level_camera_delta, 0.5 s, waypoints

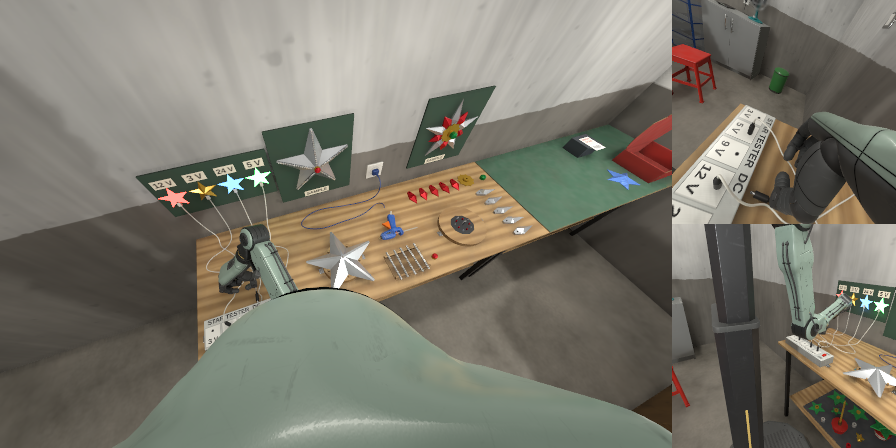R -338 813 264, 10 98 -18, -97 6 -24, 10, tips 22 36 129, 23 77 130, 8 52 90, -13 48 80. Base. Camera 916, 0 83 56, 100 0 0

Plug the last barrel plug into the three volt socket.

R516549512483494499499t500500500i500500500m500500500r500500500
